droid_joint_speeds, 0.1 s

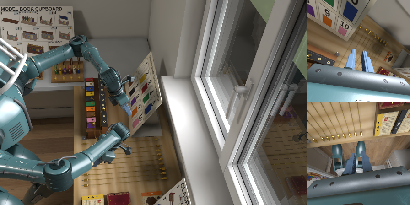R joints 100 17 -106 77 -54 100 -137, 422 -78 152, -49 -7 -87, 23 -97 -6, 17. L joints 100 39 -89 99 79 -85 -90, 545 157 222, 40 1 -92, 45 -87 19, 17. Torso joints 296. Base. Camera 576 -943 1349, 5 72 -69, 100 1 8

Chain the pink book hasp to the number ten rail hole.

[-0.59, -0.37, -0.26, -0.83, 0.03, 0.22, -0.25, 0.84, 0.06, -0.42, -0.37, -0.03, -0.83, 0.27, -0.26, 0.84, -0.006, 0.000, 0.000, 0.00]
